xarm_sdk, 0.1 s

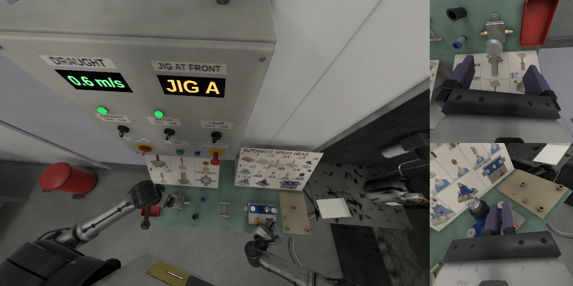R 265 -268 108, 85 -42 -31, -44 -90 -1, 8. L 195 264 246, 0 0 -100, 0 100 0, 94. Base. Camera 218 20 939, 41 14 -90, 32 -95 0
right.set_servo_cartesian([265.5, -268.1, 108.4, -178.3, -72.0, -28.0])
right.set_gripper_position(71)
left.set_servo_cartesian([195.5, 264.4, 245.6, -179.9, 0.0, -179.9])
left.set_gripper_position(850)
base.move(0.0, 0.0, 0.0)

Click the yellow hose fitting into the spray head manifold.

right.set_servo_cartesian([261.8, -234.7, 95.4, -178.2, -84.7, -9.6])
right.set_gripper_position(5)
left.set_servo_cartesian([195.7, 264.3, 245.4, -179.9, 0.0, -179.9])
